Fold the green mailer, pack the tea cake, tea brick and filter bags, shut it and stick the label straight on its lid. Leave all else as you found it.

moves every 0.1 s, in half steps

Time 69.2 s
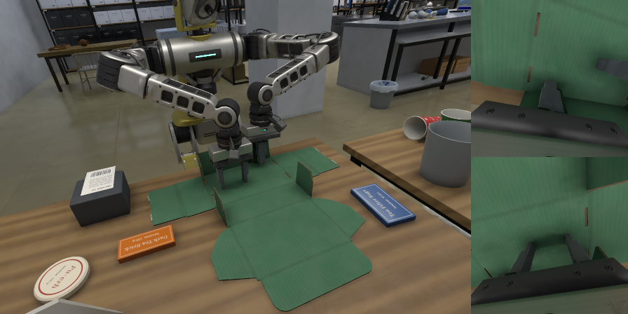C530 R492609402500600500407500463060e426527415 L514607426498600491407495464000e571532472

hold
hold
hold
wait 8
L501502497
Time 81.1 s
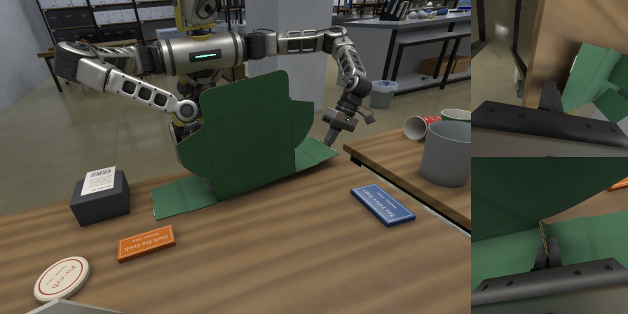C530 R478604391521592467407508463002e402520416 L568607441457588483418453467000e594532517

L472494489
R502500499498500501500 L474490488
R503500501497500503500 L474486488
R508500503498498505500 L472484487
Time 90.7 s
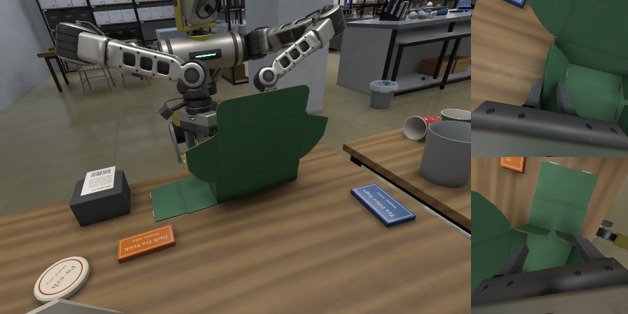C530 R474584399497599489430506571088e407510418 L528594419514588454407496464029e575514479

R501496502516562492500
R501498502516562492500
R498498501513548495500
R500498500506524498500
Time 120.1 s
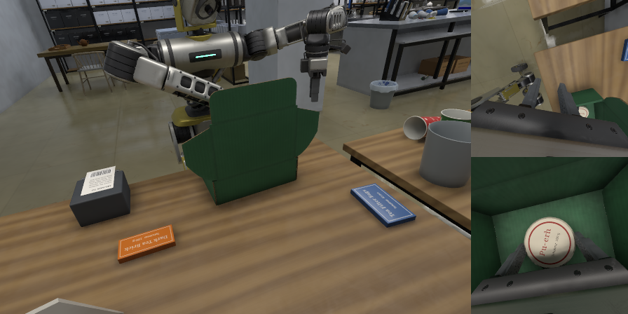C530 R502607411516591461407500462095e432522416 L560567453501600501486501401035e591515516

R500500500
hold
R500500500500500500513
hold
hold
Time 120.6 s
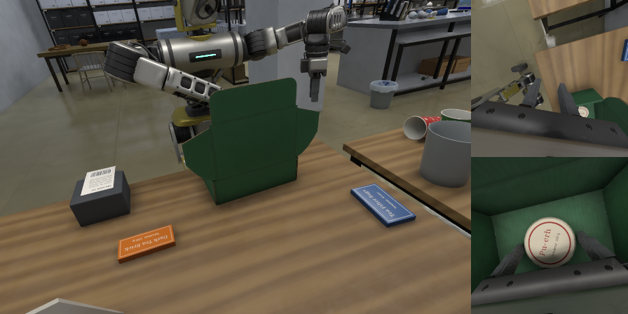C530 R502607411516591461407500463108e432522416 L560567453501600501486501401035e591515516

hold
R500496500
R500478500
R500454500
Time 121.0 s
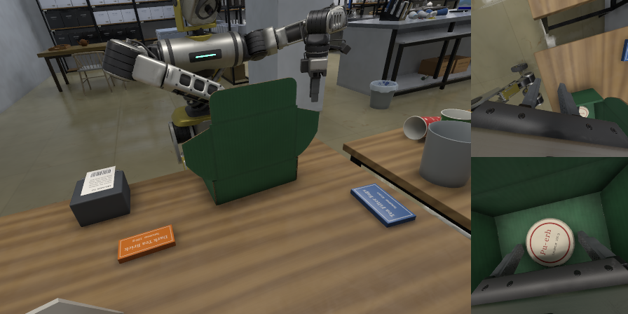C530 R502604411516591461407500462108e432521416 L560567453501600501486501401035e591515516

R500430500
R497414499
R483406494503508501500
R465410488504516500500
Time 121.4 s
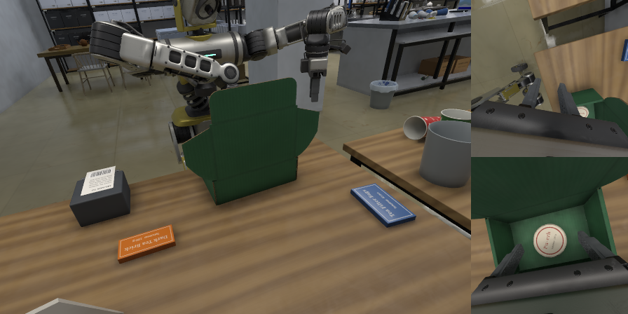C530 R499585410514591461406500466108e426511418 L560567453501600501486501401035e591515516

R438436477508530499500
R410466466513542499500e424478503
R396488463515548499500
R393496461515550499500
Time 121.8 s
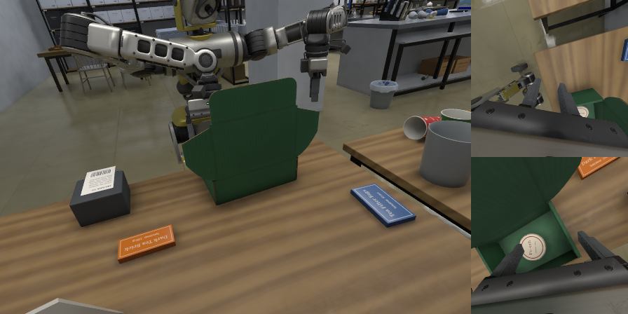C530 R480578403504594467400503497108e411506419 L560567453501600501486501401035e591515516

R396500463515552499500
R396500463515552501500
R396500463515550501500e429506516
R397498460513550499500
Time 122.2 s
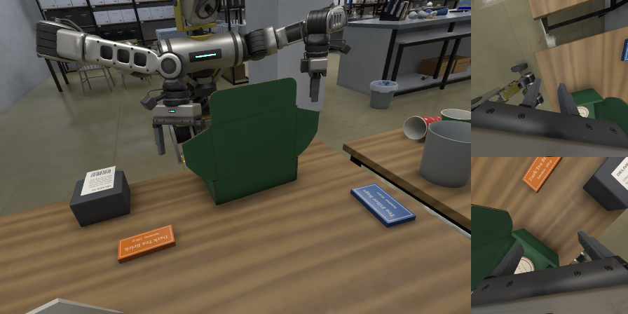C530 R457578395494597478406502535108e393508421 L560567453501600501486501401035e591515516

R409498453512550498500
R429500442514550497500
R454502423513550495500
R478502408510550492500
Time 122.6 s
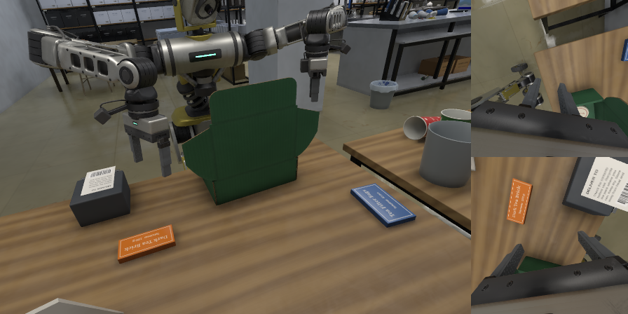C530 R443578381492599491426501567108e386512423 L560567453501600501486501401035e591515516

R494502400508550493500
R501502397507548491500
R506508404505542492500
R506514414505538492500
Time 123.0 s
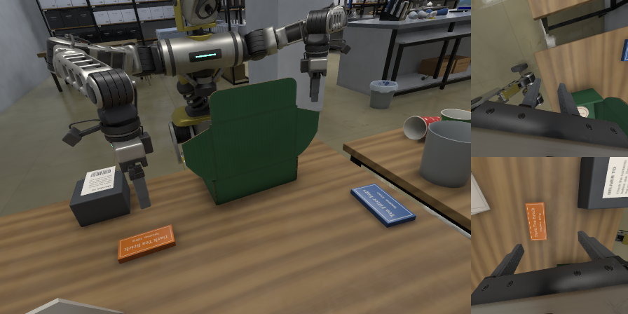C530 R443579360497600499453499588108e398517417 L560567453502600501486501401035e591515516

R506530431503530492500
R504558456500518496500
R502576476499508498500
R503570490
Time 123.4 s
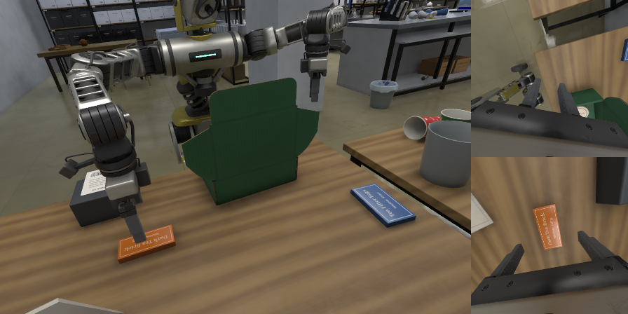C530 R443590351500600501465499594108e410526414 L560567453502600501486501401035e591515516

R501546497498500501500
R502520499
hold
hold
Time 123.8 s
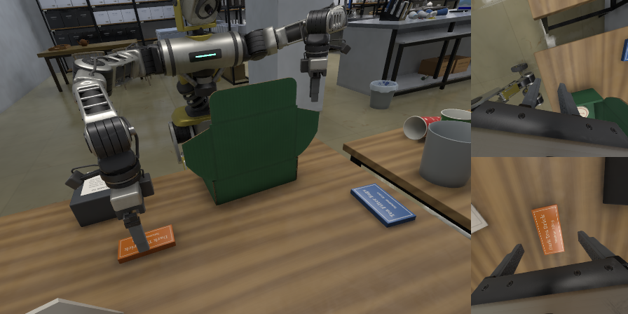C530 R444596351500600501465499594108e411529414 L560567453501600501486501401035e591515516

R499526503500500500478
R497550503500502500500
R496554501
R500542500
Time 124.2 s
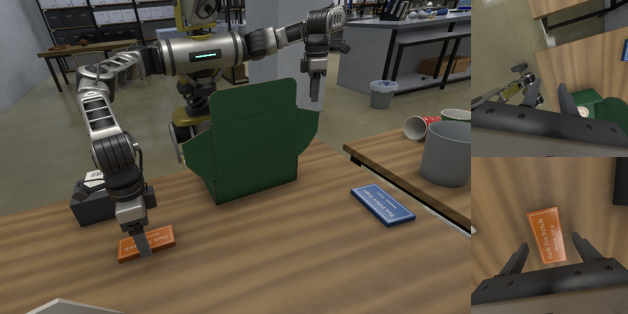C530 R443605351500600501466499594086e411534414 L560567453501600501486501401035e591515516

R500532500
R500524500
R500512500
hold
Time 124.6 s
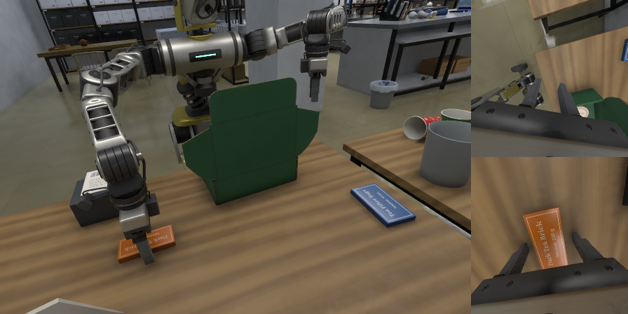C530 R443609351500600501466499594086e412537414 L560567453501600501486501401035e591515516

hold
R500500500500500500461
hold
hold
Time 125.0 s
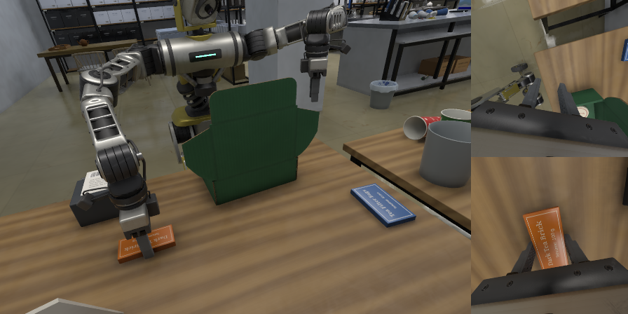C530 R443609351500600500466499594056e412537414 L560567453501600501486501401035e591515516

hold
R500488500
R500468500e494474500
R500442500
R500420500
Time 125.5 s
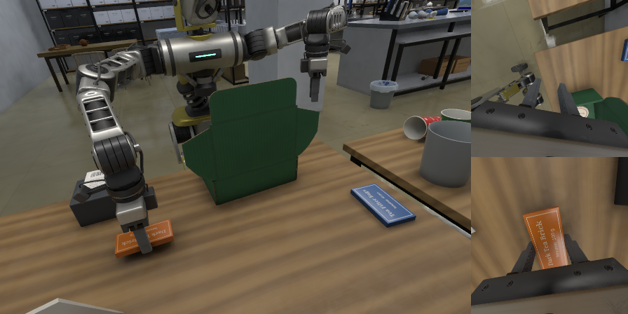C530 R443603351500600500466500594055e411532414 L560567453501600501486501401035e591515516

R500408504
R501400513
R500412534
R500438566
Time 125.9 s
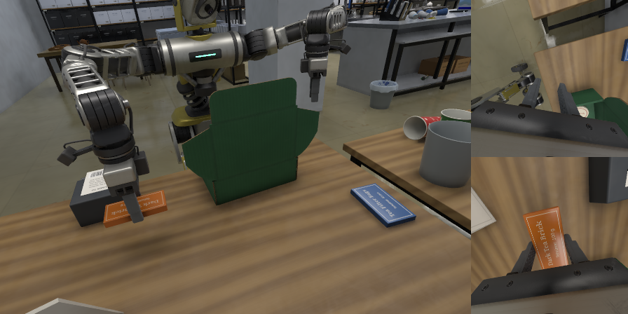C530 R443583355500600500466500594055e405521415 L560567453501600501486501401035e591515516

R498466591500498500500
R499486603e423468529
R504498607502498499500e438474528
R516502605
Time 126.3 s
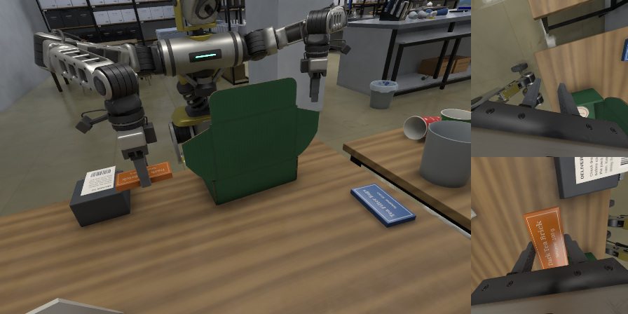C530 R443578373500600499465501594055e388513421 L560567453501600501486501401035e591515516

R536500595503498501500
R564500578
R587500561502498499500
R598502548
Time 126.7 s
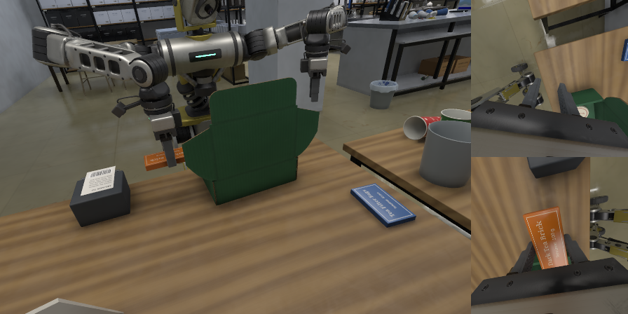C530 R453578392499600500464500593055e391511421 L560567453501600501486501401035e591515516

R600502543500498500500
R601502541500498500500e587488486
R600500539e589488492
R600498539499498498500e588494496
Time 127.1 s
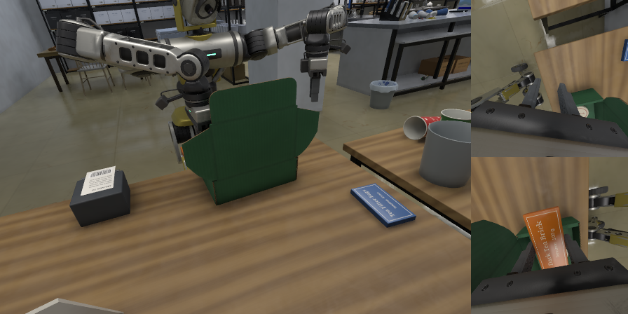C530 R478578402499600500462499593055e410508418 L560567453502600501486501401035e591515516

R598506540e590504500
R596518538502498499500e589510505
R579542532500498500500e581524504
R551572521499498498500e555538498
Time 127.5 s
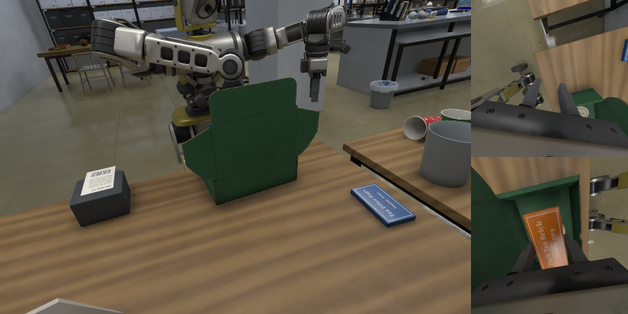C530 R498583410499600501461499592055e429511418 L560567453501600501486501401035e591515516

R525588510
R509584501
R500568500
R498550501
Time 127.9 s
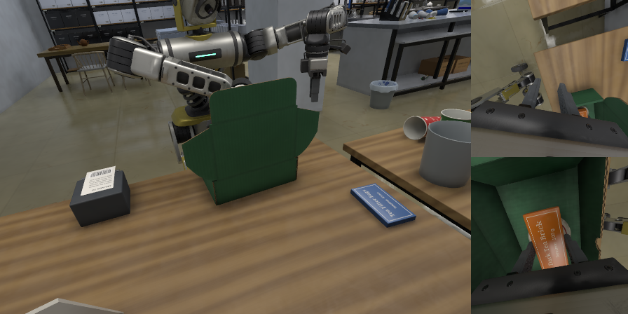C530 R501600411500600501461499592055e434520417 L560567453501600501486501401035e591515516

R500532500
hold
hold
hold
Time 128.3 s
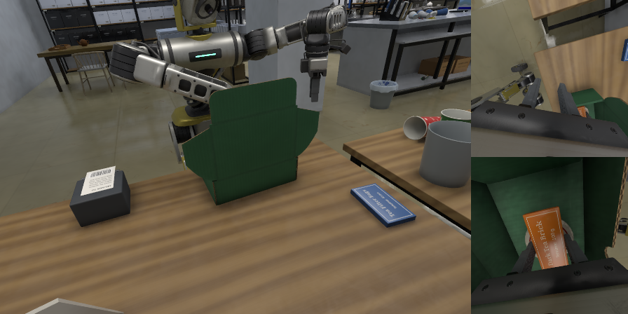C530 R501605411500600500461500592055e435523417 L560567453501600501486501401035e591515516

R500500500500500500513 L512508459496518495540
R500496500 L526518417492534490540
R499482498 L530524399491542488540
R499460498 L530522399489542487531
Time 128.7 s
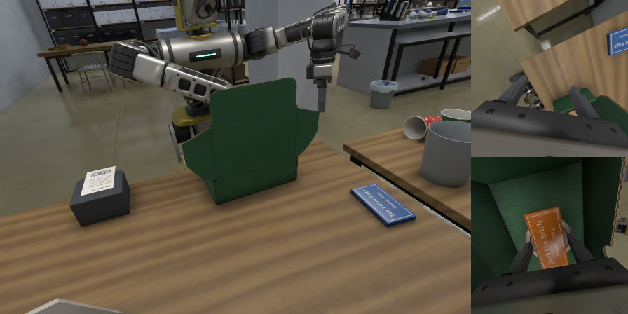C530 R501604411500600500461500592068e434522417 L563569441506600497470499405083e590515507

R500438500 L530520399487542488500e480498441
R498426501 L530522399487542488500
R487416499 L530520399489542487500
R471414496500502500500 L528520399489542487500
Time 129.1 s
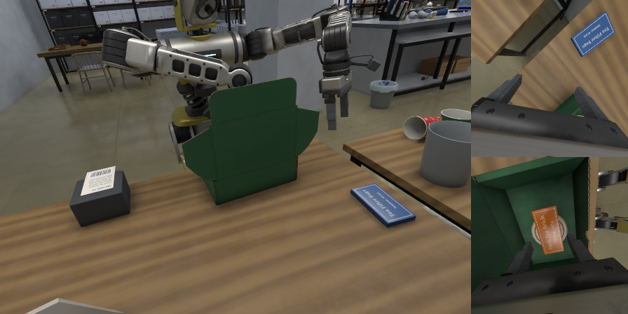C530 R500588411500600500461500592068e431514418 L570574417512598485438495421105e585516494

R443430492500504500500e441454503 L528520399487542488500
R423452489501504502500 L528522399487542488500
R410470487501504502500 L527522398488542485500
R403480488500506500500 L527522398488542485500
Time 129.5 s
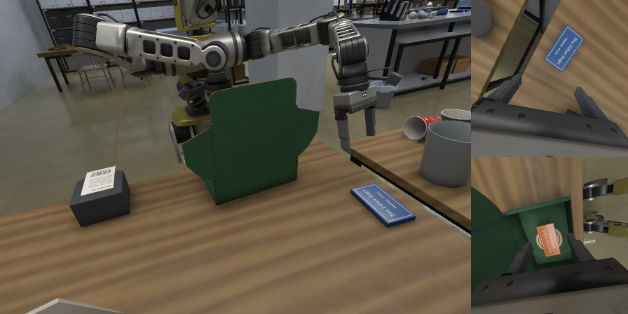C530 R485576409500600500463500593068e415506418 L576579395514595473417496445105e578521481

R401484486500506500500 L527520398487542488500
R403486486501504502500 L527522402487540488500
R403486486501504502500e412496523 L520540424490532491500
R403484486501506502500 L513556450493522492500
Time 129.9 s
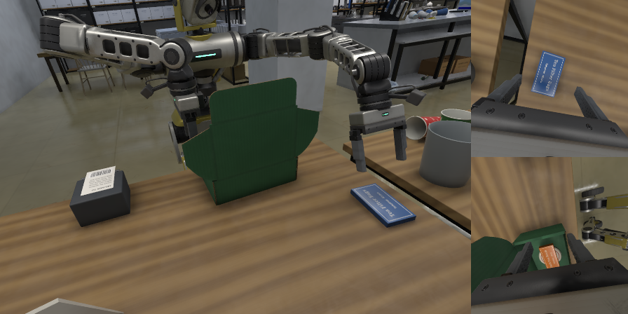C530 R464573406500600500467500594068e394506422 L581585376512592462405500470105e567529468

R403484488503506501500 L508556476496510495500
R403486488501506502500 L505548490
R405486487500504500500 L501528497
R412486488500504500500
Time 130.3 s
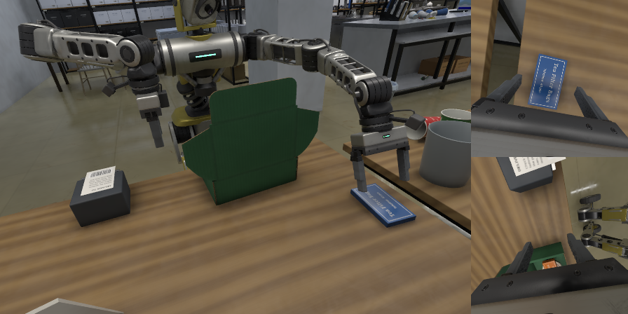C530 R443569403500600500471500596068e376509430 L582595372512591460403501475105e562536465

R426488490501504502500
R443490492501504502500e463508527
R468494495
R489498498
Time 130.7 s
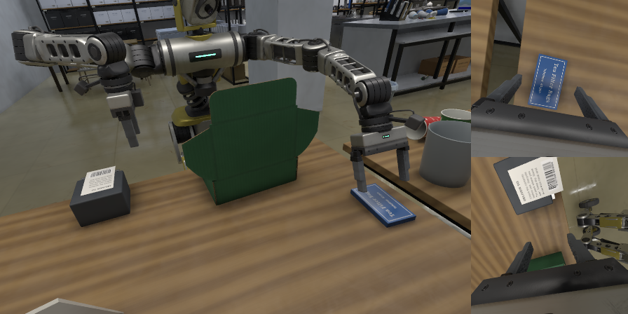C530 R430567402500600501473500596068e367512436 L582595373512591460403502474105e563536465

hold
hold
hold
hold
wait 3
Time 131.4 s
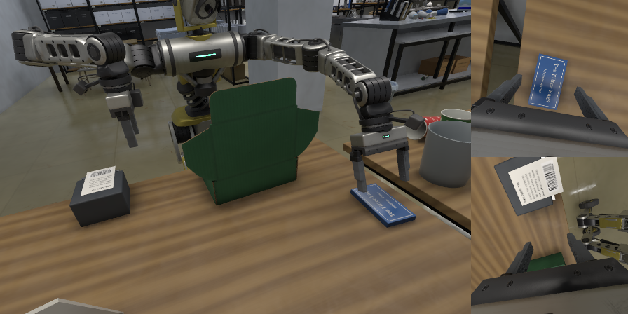C530 R430567401500600501473499596068e367512435 L582595373512591460403502474105e563536465

L502526499500502500500
L502548499
L500550500e489536500
L500526500
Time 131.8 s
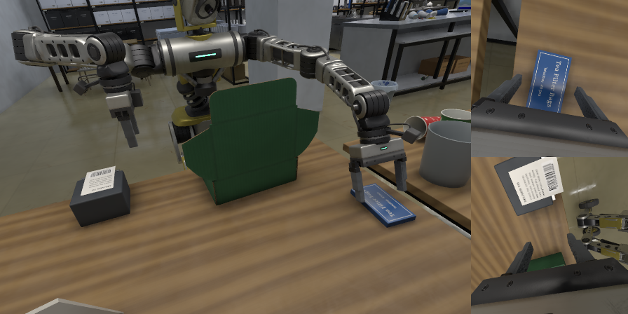C530 R430567401500600501473499596068e367512435 L582603373511591460403501475105e561541464

L500510500
hold
L500500500
hold
hold
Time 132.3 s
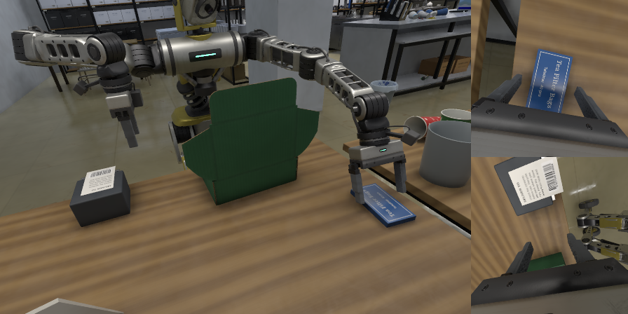C530 R430567402500600501473499596068e367512435 L582603372512591460403502475105e560542464

hold
L501512502496498500500
L500522504494496500500
L500522504494496500500
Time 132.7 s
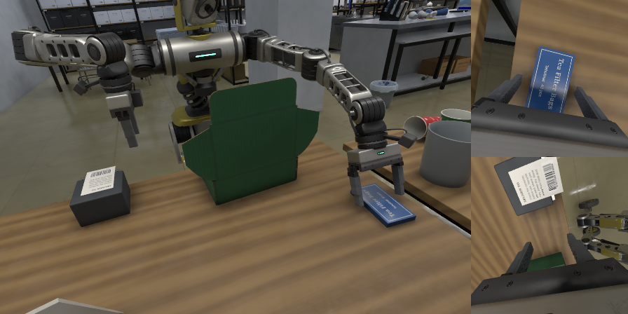C530 R430567402500600501473499596068e367512435 L582606373512590458404501473105e563543466

L498514501
L498508501498500501500
L500504500
hold
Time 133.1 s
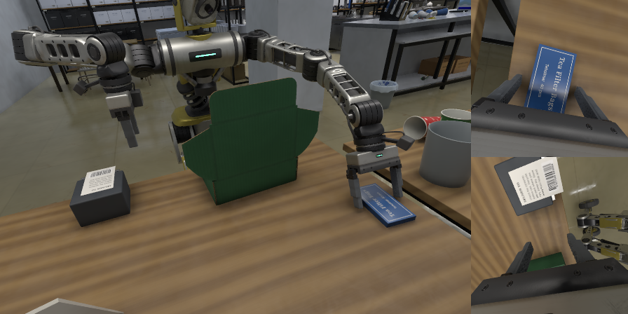C530 R430567401500600501473499596068e367512435 L582608373512589456404500473105e564544467

hold
L500500500500500500461
hold
hold
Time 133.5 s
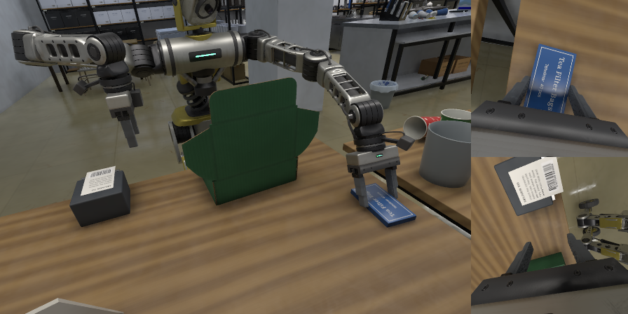C530 R430567401500600501473499596068e367512435 L582608373512589456404500473074e564544467

hold
L500496500
L500478500
L500456500
L500432500
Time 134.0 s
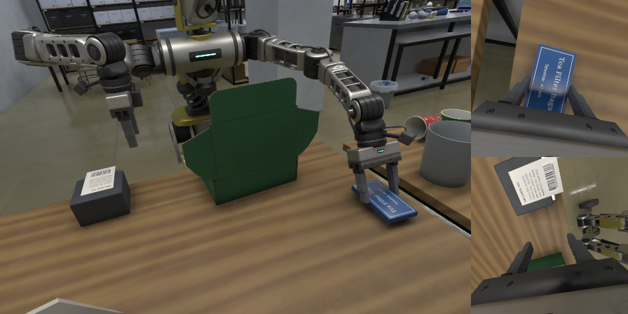C530 R430567401500600501473499596068e367512435 L582603373512589456404500473074e565541468

L501418502
L499406509500496500500
L496404519500492500500
L494422545500484500500
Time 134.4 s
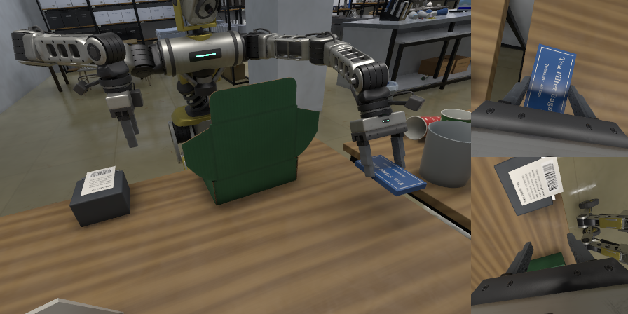C530 R430567401500600501473499596068e367512435 L582584375514589456405500470074e570531471

L490450574500476500500
L487476595501470502500
L485492602501466502500
L485500606501464502500
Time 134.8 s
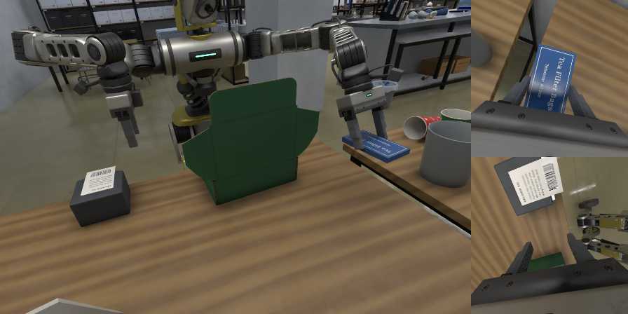C530 R430567401500600501473499596068e367512435 L579577394523589460413500451074e582524486

L483502607503464501500
L483502607503464501500e528490562
L485504606502464499500e522488558
L485504606500464500500
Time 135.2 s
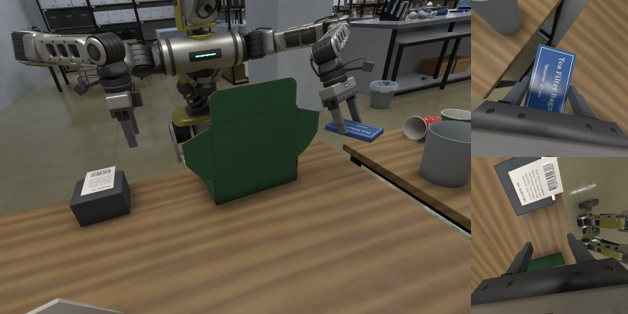C530 R430567401500600501473499596068e367512435 L576577417532589467429500430074e589522500

L480502606501464502500
L465502594503460501500
L447502574503454501500
L426502530502456499500
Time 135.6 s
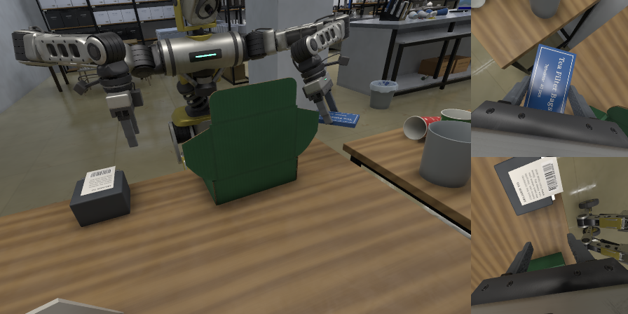C530 R430567402500600501473499596068e367512435 L569577437540589478453499412074e591522506

L410502489503458501500
L404502466503462501500
L403502458500466500500e432488389
L405502457498466501500e421480399
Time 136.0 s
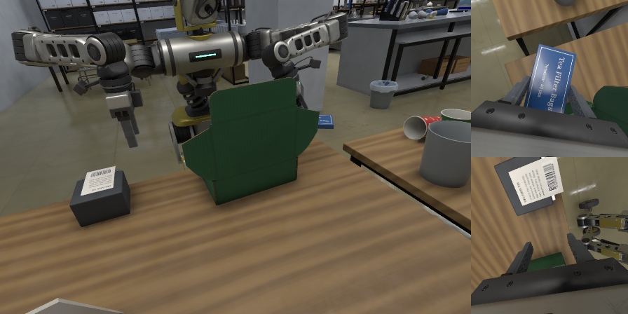C530 R430567401500600501473499596068e367512435 L549577432545589491480500402074e579519483

L405500457498466501500e413472411
L405500457501466502500e404468421
L406500456501466502500e401478431
L406500456498468501500e397490438
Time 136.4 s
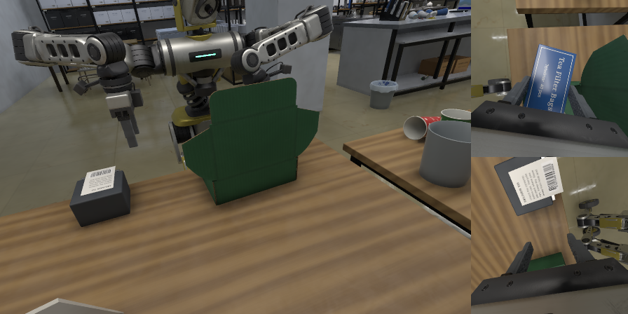C530 R430567401500600501473499596068e367512435 L528577423545589504507501400074e558513465

L405500459498468501500e397498447
L405504459498468501500e392508453
L409516458500468500500
L430544467500474500500
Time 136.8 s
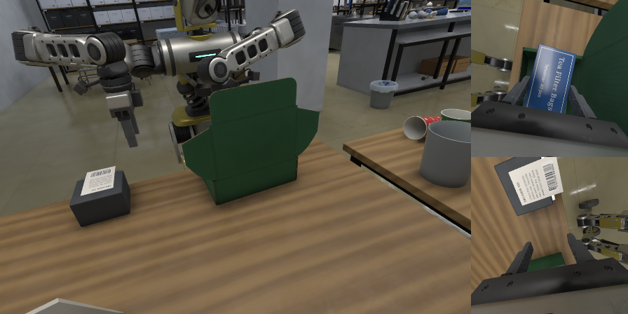C530 R430567402500600500473499596068e367512435 L508579414543589514531500405074e535516455

L454572479498484501500
L479582489498494501500
L494574496
L499556498
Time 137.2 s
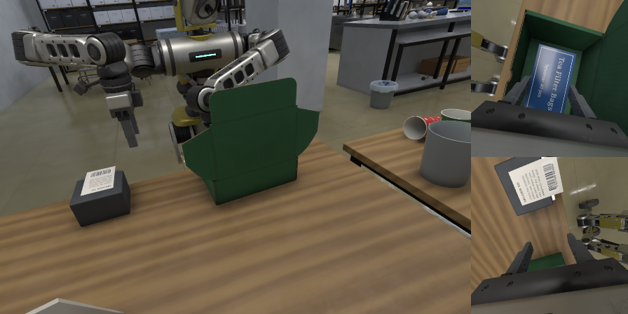C530 R430567401500600501473499596068e367512435 L501594411542589518538500408074e526527452

L502540499
L502522499
hold
hold
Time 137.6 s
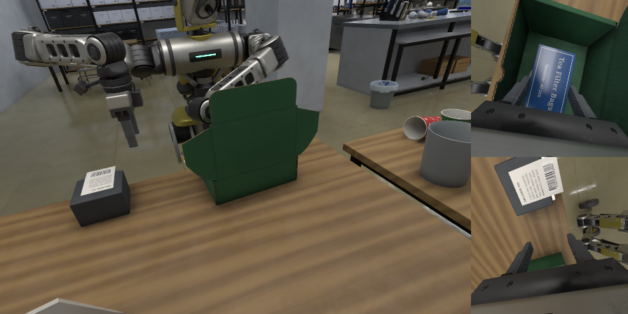C530 R430567401500600501473499596068e367512435 L501600411542589517538500407074e525530452

L500500500500500500513
hold
hold
hold
L500498500
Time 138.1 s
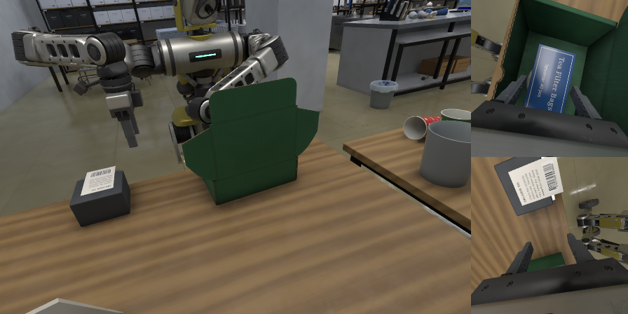C530 R430567401500600501473499596068e367512435 L501600411542589517538500408087e525530452

L500480500
L501456502
L501432502
L507418506499498503500
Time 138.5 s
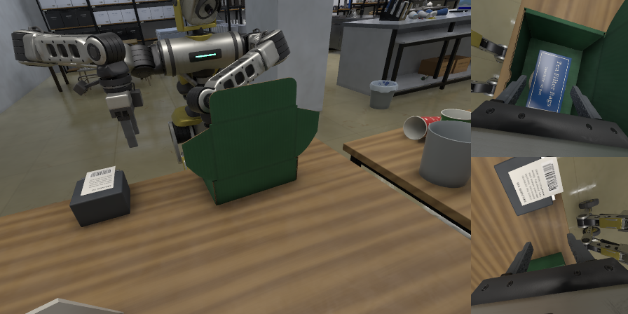C530 R430567401500600501473499596068e367512435 L502591411542589517538500407087e527525452

L527420522496496506500
L554432540495496510500
L573454551495494515500
L580474559491492516500
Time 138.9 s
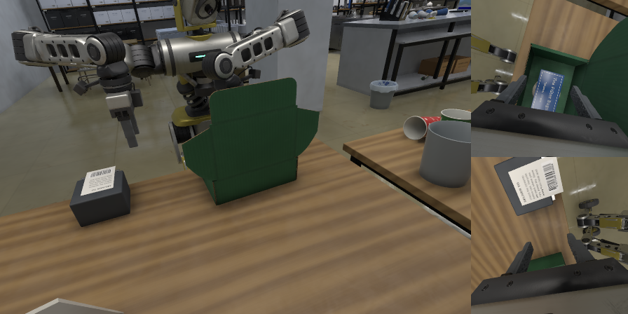C530 R430567401500600501473499596068e367512435 L512576418535593515541499409087e545514458

L584484562492492518500
L585484562492492518500
L585484562492492518500e603488591
L584486562492492518500e597496602
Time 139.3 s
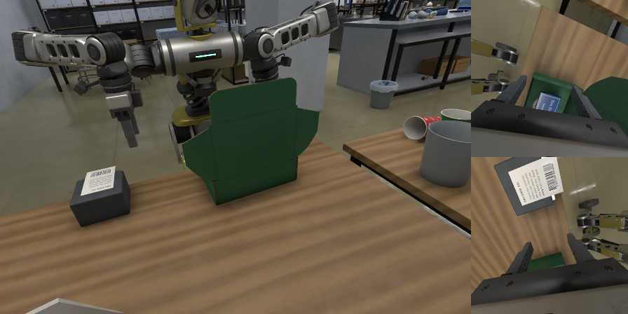C530 R430567401500600501473499596068e367512435 L530573431522597509546498411087e570511475

L584486564494492517500
L585484562493492515500
L582484559491494516500
L578484558493494515500
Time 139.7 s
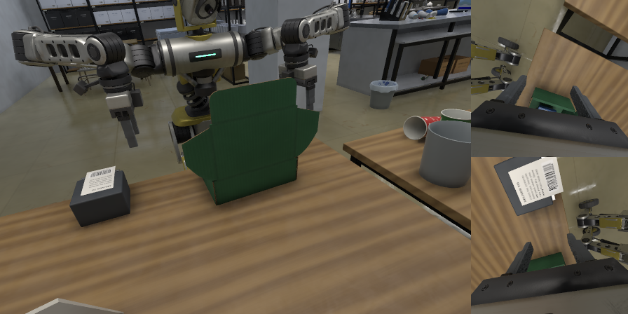C530 R430567401500600501473499596068e367512435 L548569445508600503551499414087e587514500

L569488551494494513500
L554490540495496510500
L530494523498498505500
L511498507501498502500
